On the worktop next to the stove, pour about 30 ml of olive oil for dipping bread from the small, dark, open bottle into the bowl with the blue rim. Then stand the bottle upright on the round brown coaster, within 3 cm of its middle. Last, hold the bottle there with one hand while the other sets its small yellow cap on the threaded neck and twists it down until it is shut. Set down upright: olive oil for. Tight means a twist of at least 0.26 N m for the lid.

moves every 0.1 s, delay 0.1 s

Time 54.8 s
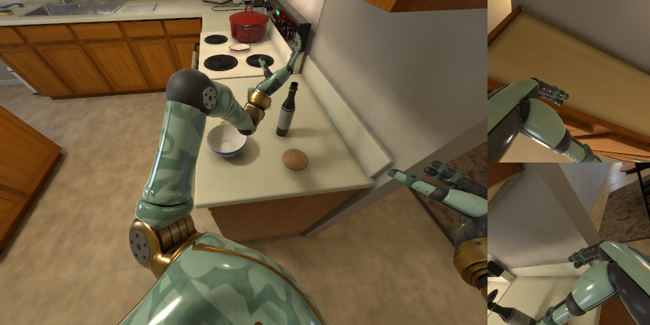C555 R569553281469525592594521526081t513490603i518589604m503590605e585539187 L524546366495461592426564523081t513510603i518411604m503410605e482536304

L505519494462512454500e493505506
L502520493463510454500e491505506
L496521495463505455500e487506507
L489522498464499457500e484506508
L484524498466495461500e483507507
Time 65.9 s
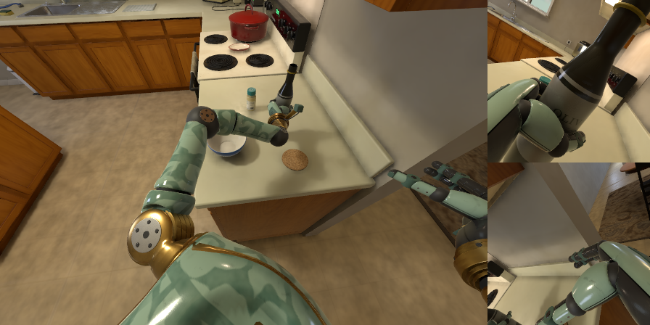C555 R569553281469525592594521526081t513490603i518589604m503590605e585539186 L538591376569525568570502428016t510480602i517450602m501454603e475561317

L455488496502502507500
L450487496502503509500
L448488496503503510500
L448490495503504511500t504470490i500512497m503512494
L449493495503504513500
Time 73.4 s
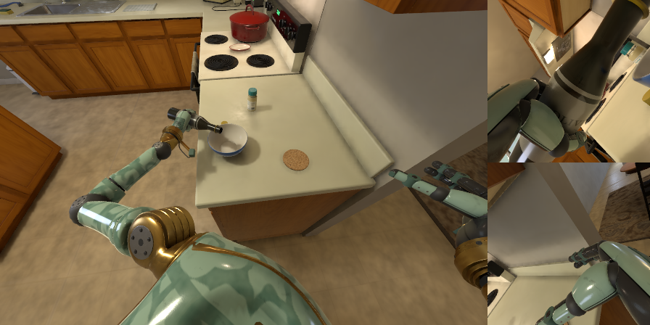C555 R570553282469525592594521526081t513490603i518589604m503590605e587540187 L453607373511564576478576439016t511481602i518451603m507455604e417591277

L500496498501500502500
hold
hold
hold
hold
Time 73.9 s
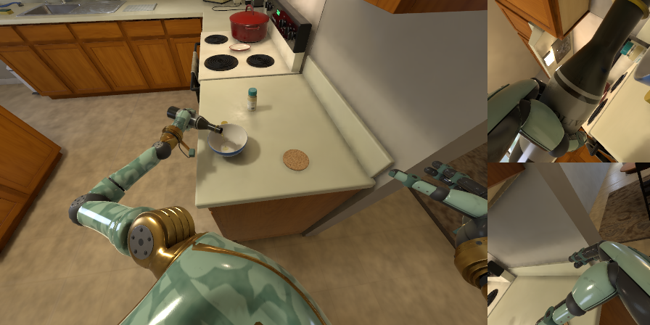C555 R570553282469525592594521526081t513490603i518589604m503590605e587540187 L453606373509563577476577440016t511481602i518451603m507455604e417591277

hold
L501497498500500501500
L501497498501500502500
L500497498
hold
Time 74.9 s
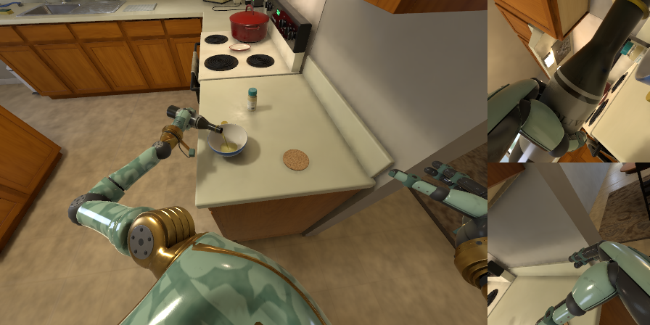C555 R570553282469525592594521526081t513490603i518589604m503590605e587540187 L453605373508563578475577441016t511481602i518451603m507455604e417590277

hold
hold
hold
hold
hold
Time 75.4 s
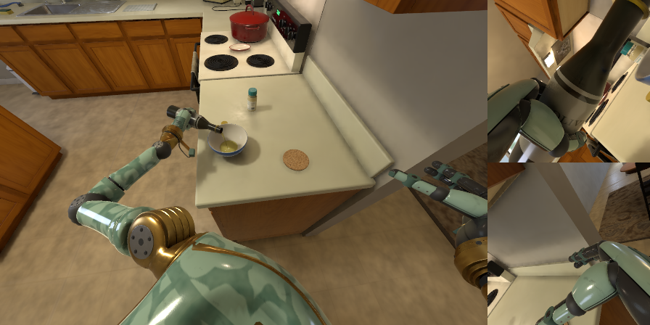C555 R570553282469525592594521526081t513490603i518589604m503590605e587540187 L453605373508563578475577441016t511481602i518451603m507455604e417590277

hold
hold
hold
hold
hold
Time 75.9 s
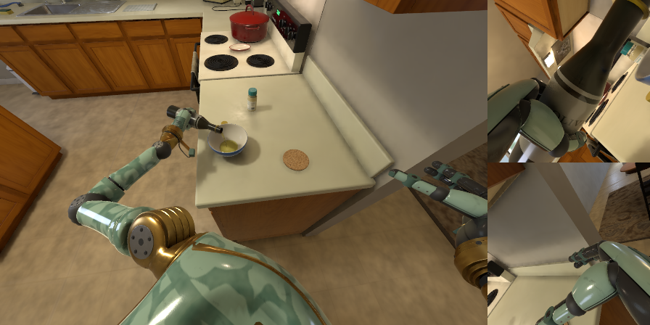C555 R570553282469525592594521526081t513490603i518589604m503590605e587540187 L453605373508563578475577441016t511481602i518451603m507455604e417590277

L500500498499500499500
L501505498497500493500
L501510498494500487500
L501511497493500484500
L501509497494500486500
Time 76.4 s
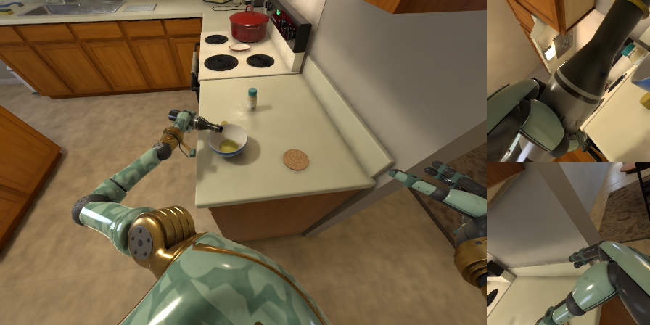C555 R570553282469525592594521526081t513490603i518589604m503590605e587540187 L454609373517565574485576436016t511481602i518451603m507455604e418592277

L502505497497500491500
hold
hold
hold
hold
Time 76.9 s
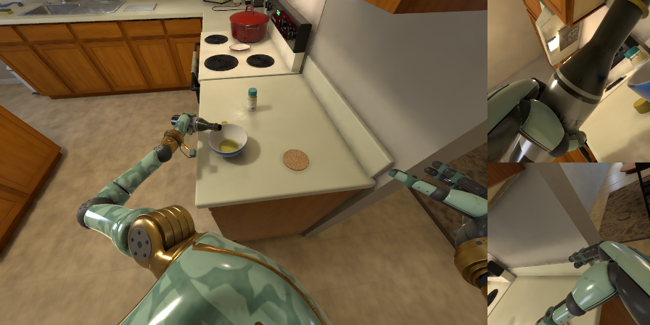C555 R570553282469525592594521526081t513490603i518589604m503590605e587540187 L454611373524566571494574434016t511481602i518451603m507455604e419595277

hold
hold
hold
hold
hold
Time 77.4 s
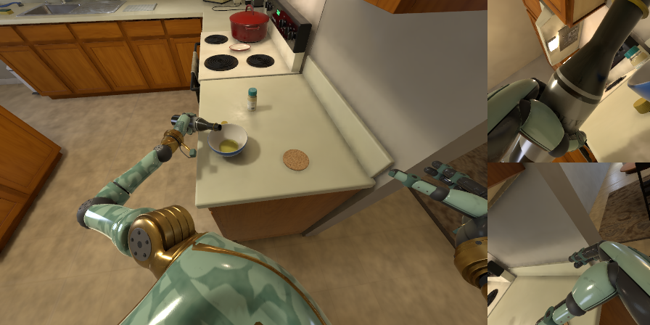C555 R570553282469525592594521526081t513490603i518589604m503590605e587540187 L454611373524566571494574434016t511481602i518451603m507455604e419595277

hold
hold
hold
hold
L501499498499500499500
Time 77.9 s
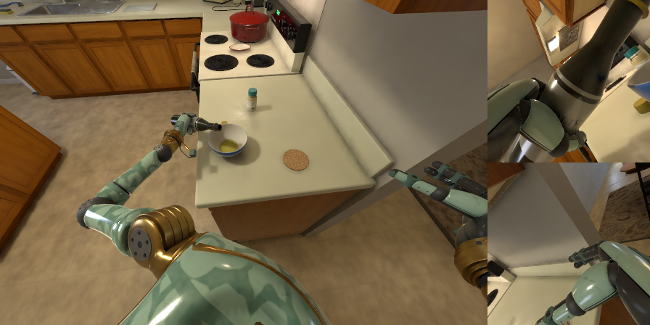C555 R570553282469525592594521526081t513490603i518589604m503590605e587540187 L454611373524566571494574434016t511481602i518451603m507455604e419595277

L501500498498500496500
L503501497497500492500
L504501496496500489500
L506500495494500487500
L508499495493500485500
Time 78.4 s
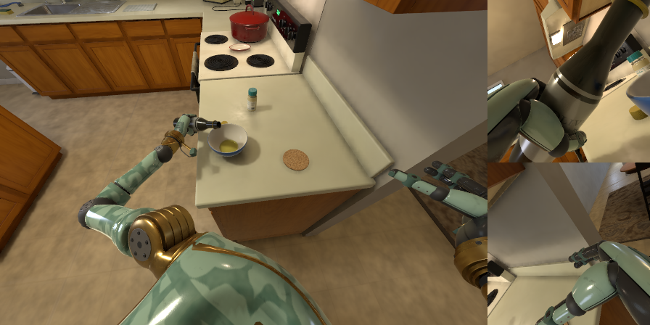C555 R570553282469525592594521526081t513490603i518589604m503590605e587540187 L456612372533565568504571430016t511481602i518451603m507455604e419595277

L512492494494500485500
L516483493495500487500
L520473492495501489500e497486507
L525466491496501490500e498484510
L532465489496502490500
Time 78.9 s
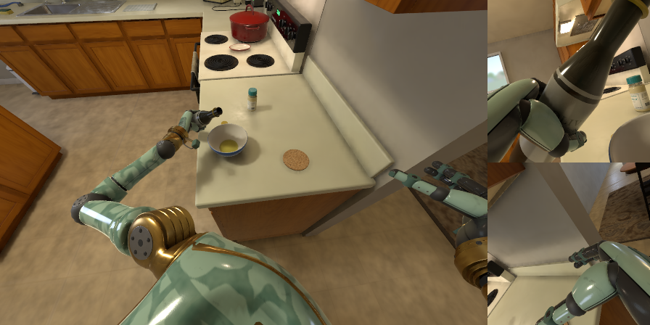C555 R570553282469525592594521526081t513490603i518589604m503590605e587540187 L465603369550562561520560422016t511481602i518451603m507455604e418591278

L536466488495502489500
L540470488494502489500
L543476487494502488500
L545482485494502486500
L547487485494502486500
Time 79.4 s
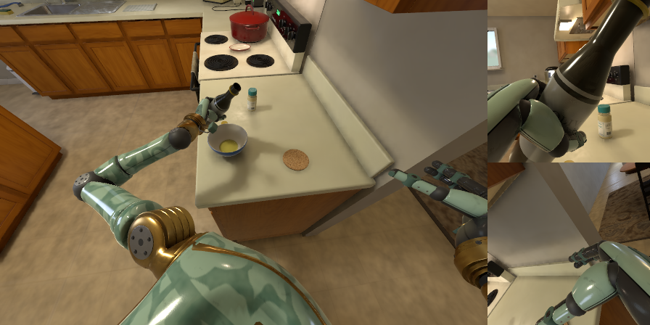C555 R570553282470525592594521526081t513490603i518589604m503590605e586539187 L489587363567554552531544415016t511481602i518451603m507455604e421582291

L548491485494502486500
L548495484494502485500
L549499484493502485500
L549503484493503486500t505467489i499516494m497511495
L548507484493503486500
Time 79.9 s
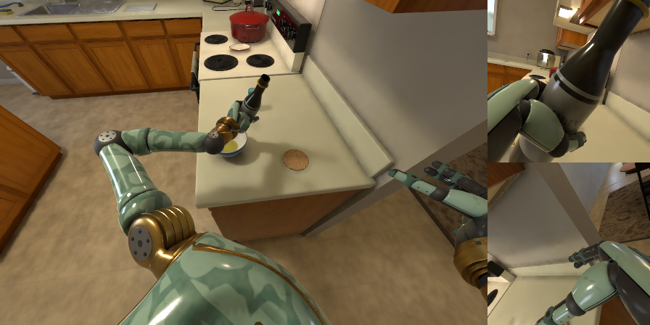C555 R570553281470525592594521525081t513490603i518589604m503590605e586539187 L517586355581539544537524410016t511481602i518451603m506455604e437565308

L548510484493502485500
L548512484493502486500
L548512484494503487500
L548512484495502489500
L546512484496501492500
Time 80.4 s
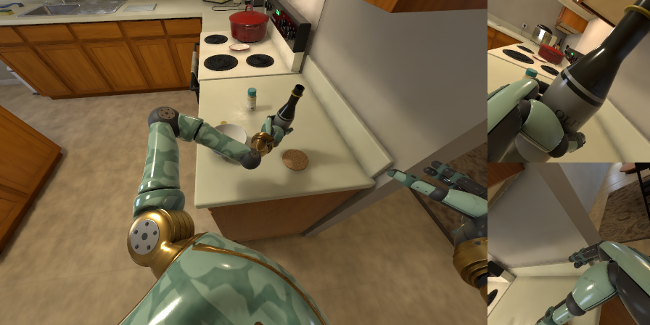C555 R569553281470525592594521525081t513490603i518589604m503590605e585539187 L541591348590523537537505407015t509481602i521452602m502456604e459562317

L540514486497501495500
L531515489t508467488m502512494
L518516493
L508515496
L501512499i496516493m500511495
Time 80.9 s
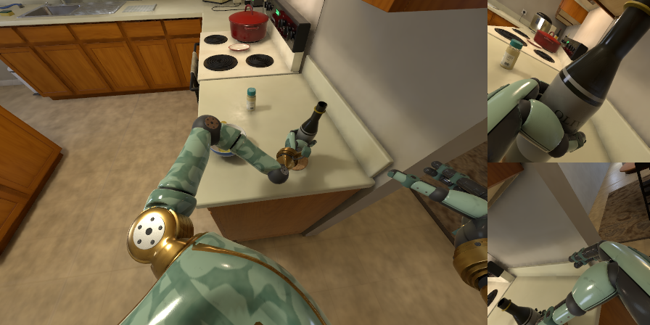C555 R569553281469525592594521526081t513490603i518589604m503590605e585539187 L558600343592518536536500407015t511481602i521452602m504456604e480568317

L498508500
hold
Li502514495m500508496
hold
Lt504467488
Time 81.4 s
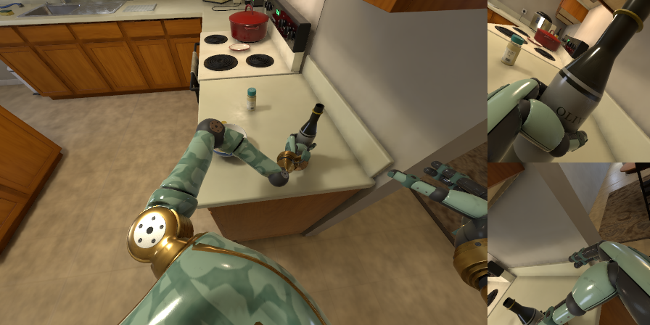C555 R569553281469525592594521526081t513490603i518589604m503590605e585539186 L558603343592519536536500407014t513481602i515451602m504458603e482570317

hold
hold
L498499500
L497500500t504467489i500516495m501509496
hold
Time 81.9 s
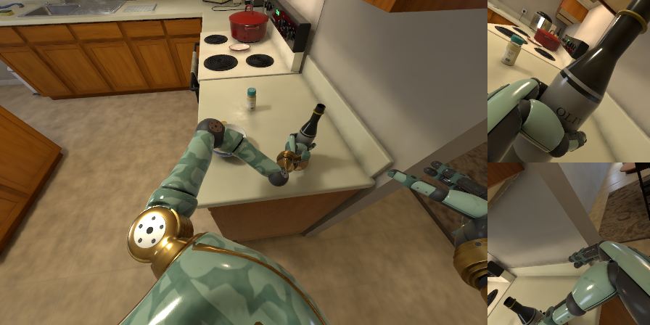C555 R569553281469525592594521526081t513490603i518589604m503590605e585539187 L558603343592519536536500407014t511481602i516451602m503458603e482570317

hold
L499499499
hold
hold
L498500499500500499500
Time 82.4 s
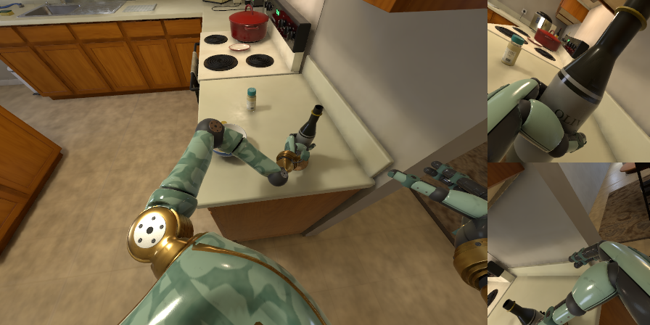C555 R569553281469525592594521526081t513490603i518589604m503590605e585539187 L558603343592519536536500407015t510482603i515451603m506458604e482570317

L498501498501500499500
L497503498501500499500
L497503497502500498500
L497503497502500498500t504466488i502515494
L498503498502500499500
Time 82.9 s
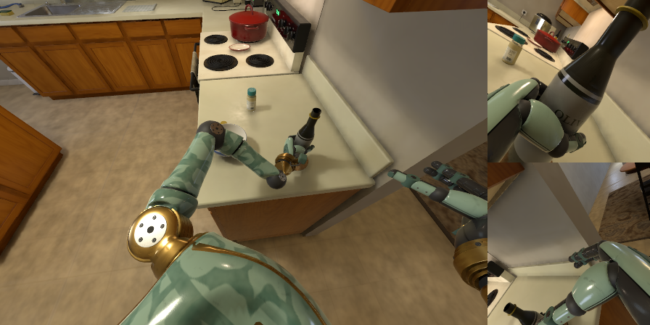C555 R569553281469525592594521526081t513490603i518589604m503590605e585539187 L558604342592515536536501407015t510482602i515451603m506458604e482572317

L498502499501500499500
L498502499t503483496i499507498m498505497
Lt501500500i498500500m499501500
Lt501502500i498498501m500499500
L499502499500500500500t501502500i499498500m501498500
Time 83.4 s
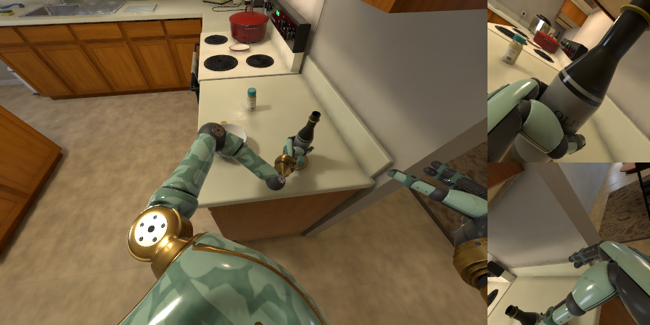C555 R569553281469525592594521526081t513490603i518589604m503590605e585539187 L557605343592513536536502407019t509484602i517450603m506456605e483574318

L499501499t501502500i499497500m501497499
Lt501506501i499491501m501488501
Lt502507502i500488502m500485501
Lt502505502
Lt502499501i501494501m498489500
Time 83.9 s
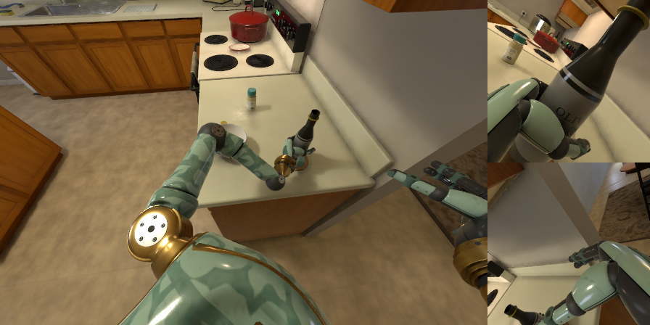C555 R569553281469525592594521526081t513490603i518589604m503590605e585539187 L557605342592513536536502407038t511491604i517439605m506444605e482574317

Lt502495500m498492500
Lt501495500
Li500499500m499497500
Li500499500m499499500
Li500499500
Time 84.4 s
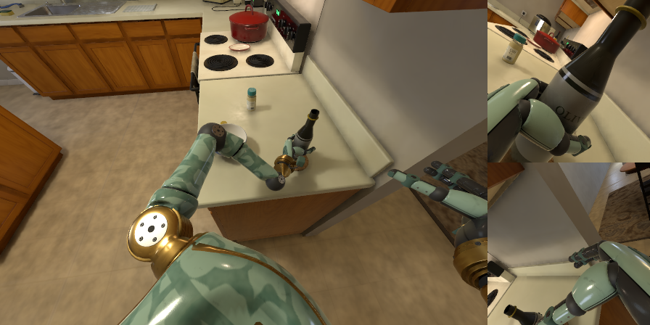C555 R569553281469525592594521526081t513490603i518589604m503590605e585539187 L557605342592513536536502407040t512487604i518435605m504434605e482574317

hold
hold
Lt500501500i500499500
Lt500505501i501493501m500496501
Lt500514501i501487501m501488501
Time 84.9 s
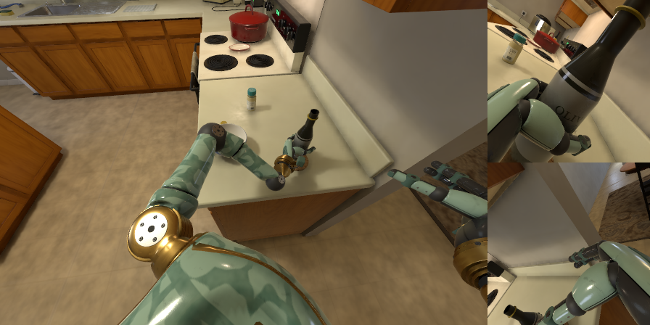C555 R569553281469525592594521526081t513490603i518589604m503590605e585539187 L557605342592513536536502407043t512488605i518432605m503434605e482574317

Lt500520499i502480499m501481500
Lt500518498i502486499m502480499
Li501491499
Li501496499
hold
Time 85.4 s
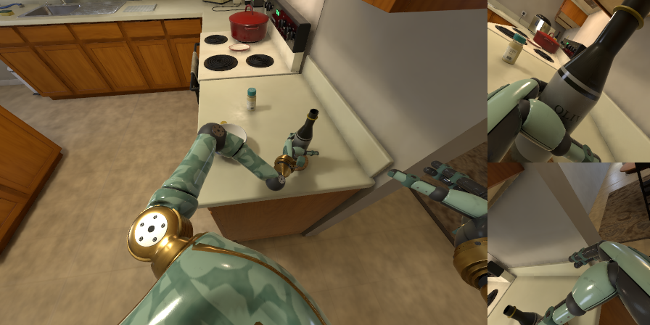C555 R569553281469525592594521526081t513490603i518589604m503590605e585539187 L557605342592513536536502407081t512509604i520412605m505411605e482574317

Li500499500
Li500497499
hold
hold
L493499497i499500500
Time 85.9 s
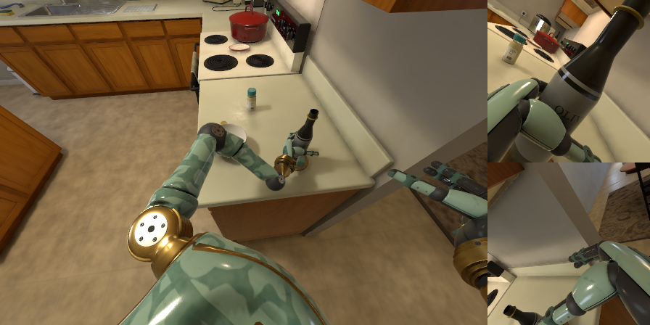C555 R569553281469525592594521526081t513490603i518589604m503590605e585539187 L557605342592513536536502407081t512510603i520410604m506410605e482574317

L487497495i500501500
L480496492e485500503
L475495490
L473495490i500499500
L474495490
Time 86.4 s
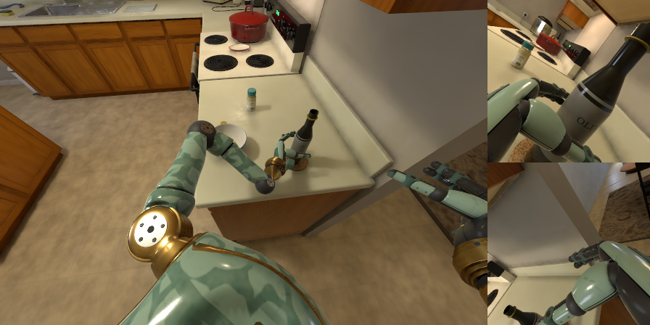C555 R569553281469525592594521526081t513490603i518589604m503590605e585539187 L547603338592513536536502407081t512510603i520411604m506410605e474573319

L479496491
L485496494
L492493497
L496486500501501500500i500501500
L498474502502502500500
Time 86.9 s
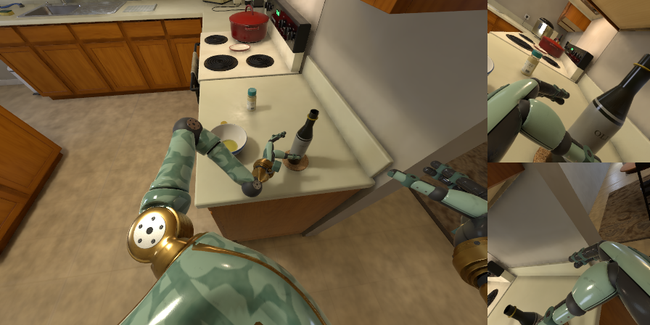C555 R569553282469525592594521526081t513490603i518589604m503590605e586539187 L540600336592513536536502407081t512510603i520411604m506410605e468571319

L497464504502502501500i500501500m500501500
L496454506502503501500
L495449507503504501500t500499500m500502500
L493451509504506502500m500501500
L491458512505507504500t500497501i500502501m500503500
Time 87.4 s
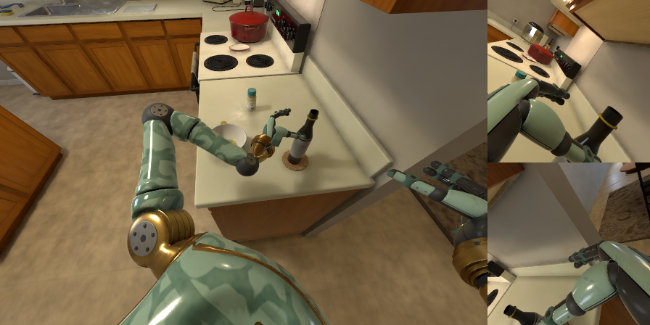C555 R569553281469525592594521526081t513490603i518589604m503590605e586539187 L539578339594514531530507405081t512510603i520412604m505412605e457559316

L488469516507508506500m500502500
L486481520508509508500t500497501i500504501m500503500
L484493522509510510500m500502500
L482501523509509512500t500497500i500503500m500503500
L479507524508508515500t500494501i500501500m500503500
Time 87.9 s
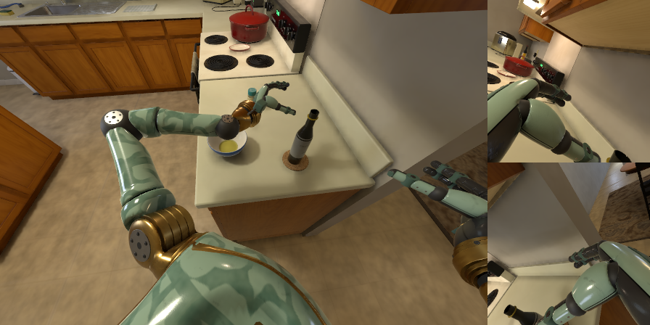C555 R570553282469525592594521526081t513490603i518589604m503590605e586539187 L532567349595526517511523403078t513506604i520416606m505415605e441558310

L478512524507507516500t500497500i500502500m500504500
L477516524506506516500t500494501i500503500
L475519525504505517500t500488501i500507501m500507500
L473521526502504518500t500499500i501500500m500502500
L470523526501502519500t500492500i500503500m500505500
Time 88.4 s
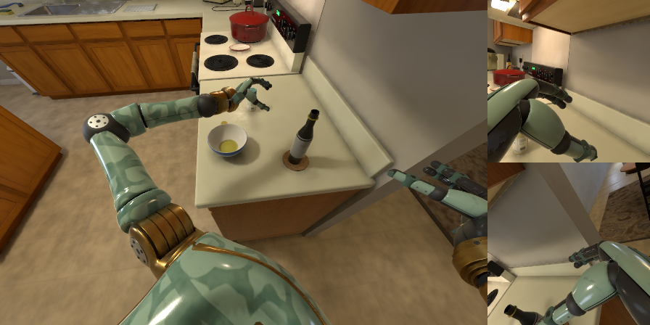C555 R570553282469525592594521526081t513490603i518589604m503590605e586539187 L519576364585552509491532406063t513496606i520421606m505421605e435557305

L467526526500500519500t500504499i500500499m500500501
L466527526498500519500t500499500i500501500m500504500
L465528525495499518500t501489499i500506500m500508499e534484509
L464528523494498517500t501500500i500501500m500501500
L463528521493498516500t500492500i500506500m500504500
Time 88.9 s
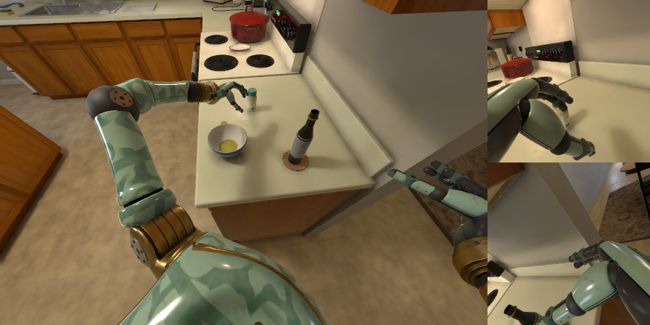C555 R570553282469525592594521526081t513490603i518589604m503590605e586539187 L499591379563577505480523405053t513491605i520425606m505428605e447544306

L464529519491497515500t500505500i500501500m500498501
L468529515490497513500
L473526510491497511500t500505499m500498500
L482520506494498507500
L490512502497499504500
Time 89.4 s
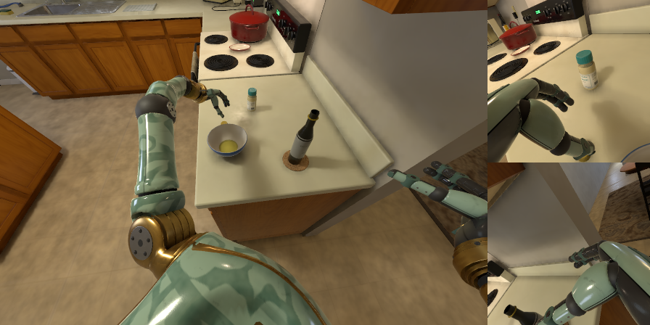C555 R570553281469525592594521526081t513490603i518589604m503590605e586539186 L482606387544590493480502402056t513495605i520427606m505426606e458553314

L495506499499499502500
hold
hold
hold
hold
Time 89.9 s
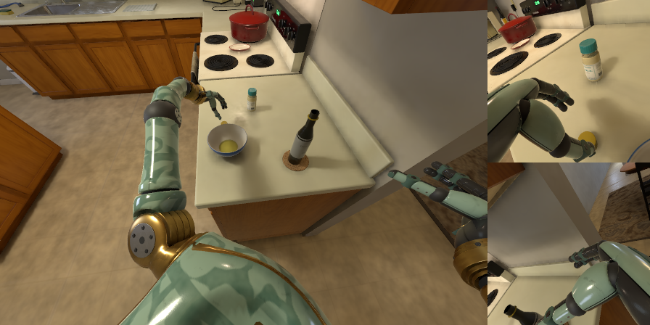C555 R570553281469525592594521526081t513490603i518589604m503590605e586540186 L480609388542590492481500402057t513495604i520427606m505426605e459558316

hold
L501499496
L502499495
hold
hold
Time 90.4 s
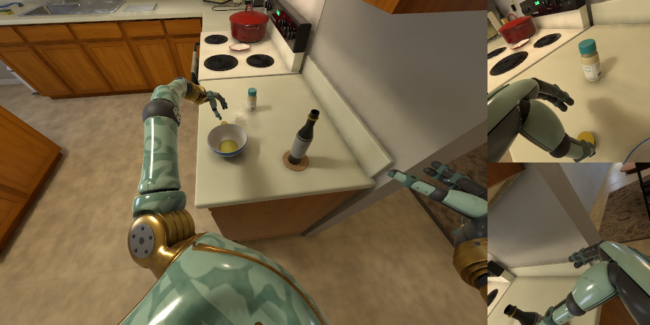C555 R570553281469525592594521526081t513490603i518589604m503590605e586539187 L480609387542590492481500402057t513495604i520427606m505426605e459557316

hold
R499503502500500499500
R498508506501500498500e504499514
R497516513501499497500e509501525
R496523520501499496500e509500535
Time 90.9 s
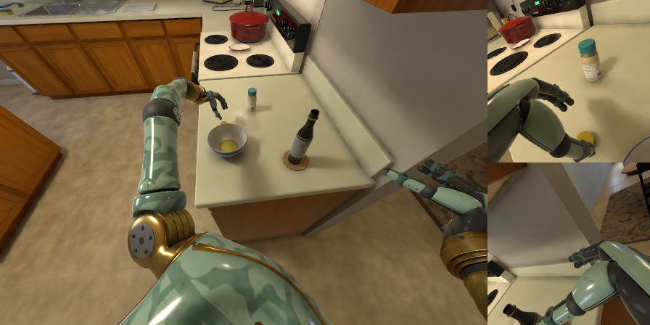C555 R569555284470525592595519526081t513490603i518589604m503590605e587539189 L480609388542590492481500402057t513495604i520427606m505426605e459557316

R493529524502499495500
R491533526502498495500
R490534527502498494500
R490534528503499494500
R491534528503499494500
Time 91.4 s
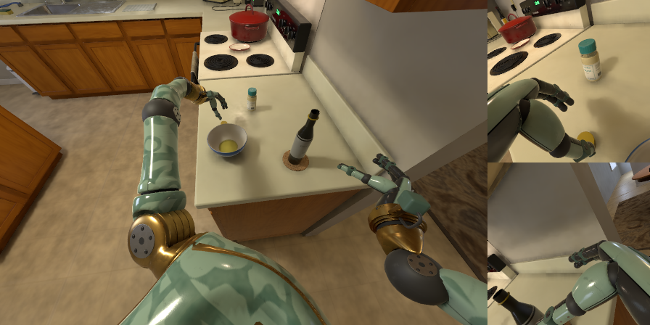C555 R564572299470525592595509529081t513490603i518589604m503590605e589539212 L480609387542591492481500402057t513495604i520427606m505426605e459557315

R492533527502498495500
R493530524501499496500
R494526520501500497500
R496519513501500498500
R498511507
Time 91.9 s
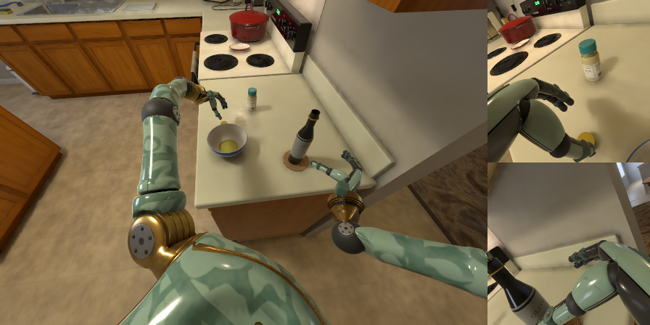C555 R560588312470524592595501531081t513490603i518589604m503590605e585549235 L480609387542591492481500402057t513495604i520427606m505426605e459556315

R500505502500500499500
hold
hold
hold
hold
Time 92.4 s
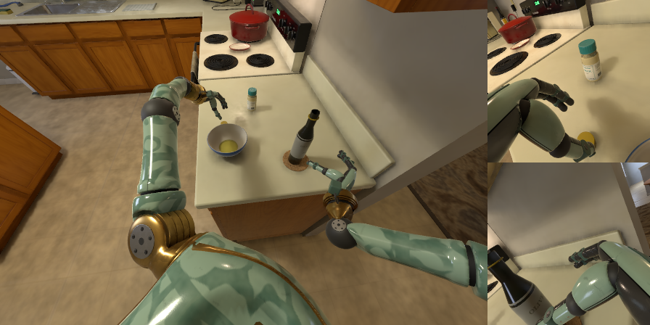C555 R560590314470524592595500531081t513490603i518589604m503590605e584552238 L480609387542590492481500402057t513495604i520427606m505426605e459556315

hold
hold
R500499497
hold
L500499496
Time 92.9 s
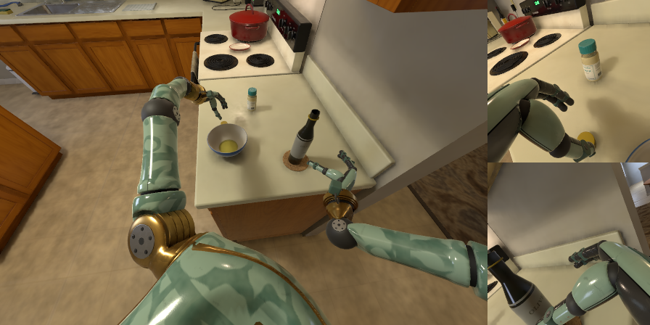C555 R560590314470524592595500531081t513490603i518589604m503590605e584552238 L480609387542590492481500402057t513495604i520427606m505426605e459556315

hold
hold
R499502502
R498503506
R496506514
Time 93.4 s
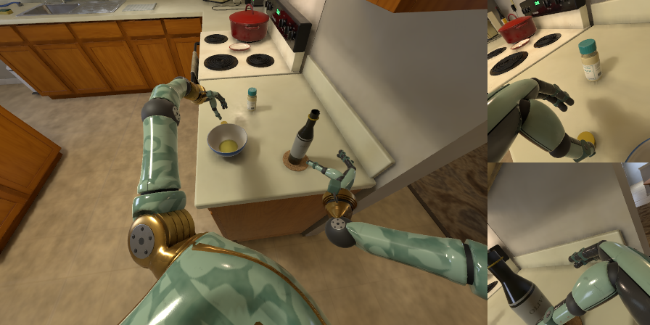C555 R559591315470524592595500531081t513490603i518589604m503590605e584552239 L480609387542590492481500402057t513495604i520427606m505426605e459556315

R493508521t500501500i500499500
R491509526m500499500
R490510528t500503501i500497501m500496500 L500500496t500499500m500501500
R491509528 L500503496
R491508526t500506501i500495501m500496500 L501508496t500497500i500502500m500503500
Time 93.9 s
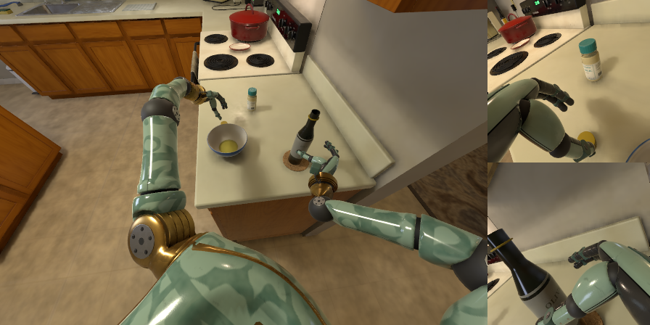C555 R555596329470524592595500531081t513491604i518587605m503587605e578557247 L480609387542591492481500402056t513495604i520427606m505426605e459556315

R492507522t500503501i500498501m500500501 L501515496t500494500i500501500
R494505518t500510502i500495501m500498500 L500522495t500496500i500502500m500503500
R495504515t500502500i500498500m500497500 L500523495i500499500m500501500
R495504512t500503499i500492499m500492499 L501520495t500490499i500505499m500506499
R496503510t500500499i500498499m500496500 L500515495t500498500i500502500m500503500
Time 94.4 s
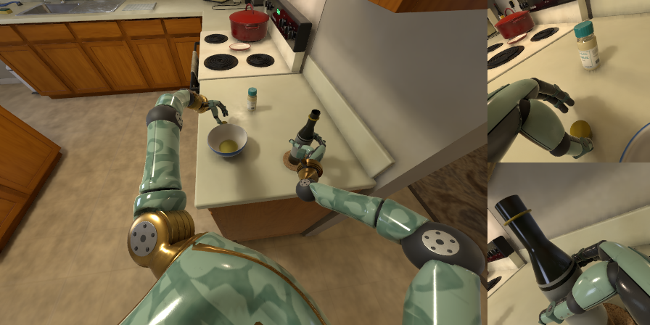C555 R551599341470524592595500531071t513499606i518581606m503584605e570563254 L480619387542590492481500402050t513491604i520428606m505429605e459561316

R497502508t500502499i500498499m500495500 L500510496t500499500i500504500m500503500
R498501504t500504500i500497500m500495500 L501506496t500497500i500502500m500502500
R499500501t500504500 L501503495t500501500i500503500m500501500
R500500499t500509501i500493501
R500500498t500502500i500499500 L500500495
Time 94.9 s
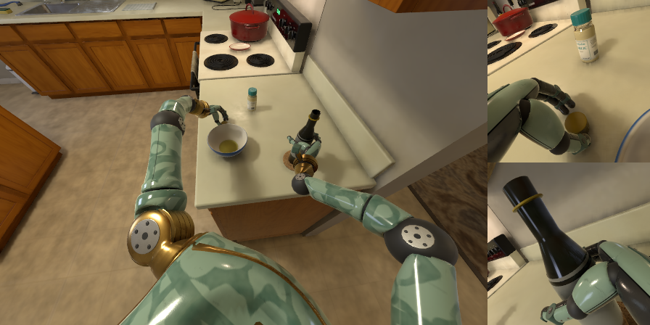C555 R550600345470524592595500531060t513503605i518575605m504576605e566565256 L480624387542590492481500402041t513486604i520433605m505433605e459565316

Rt500507500i500495500m500497500
Rt500500499i500499499m500497500 Lt500496500i500504500m500504500
Rt500503500i500496500m500495500 Li500505500m500505500
Rt500503500i500495500m500495500 Li500505500
Rt500504500i500495500m500495500 Lt500496500i500506500m500505500
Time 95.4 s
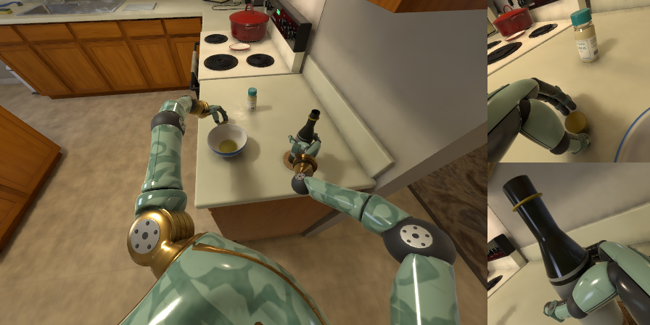C555 R550600345470524592595500531050t513508605i518570605m504571605e566566256 L480624387542590492481500402036t513484604i520437606m506436605e459566317

Rt500504500i500495500m500495500 Li500505500m500505500
Rt500504500i500495500m500495500 Lt500497501i500506500
Rt500504500i500495500m500495500 Lt500497501i500506500m499504501
Rt500499500i500495500m500495500 Lt500499500i500501499m499504500
Ri500495500m500495500 Lt500501499i500500499m499505500
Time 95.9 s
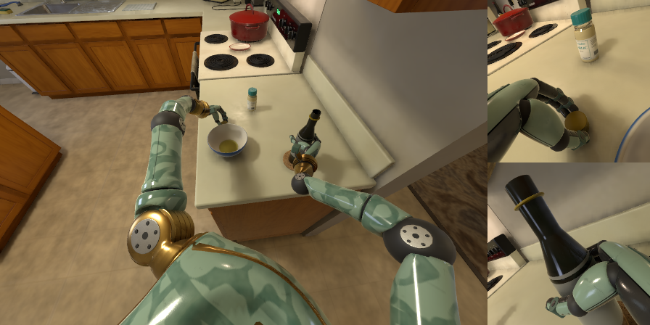C555 R550600345470524592595500531037t513513605i517562605m504563605e566566256 L480624387542590492481500402027t513482605i520444606m506441605e459566317

Ri500495500m500495500 Lm500505500
Ri500495500m500495500 Lm500505500
Ri501500500m500495500 Lt500492499i500502500m500502499
Ri500501500m500495500 Lt501478495i499508498m499507497
Rm500495500 Lt503466488i498514496m499513494
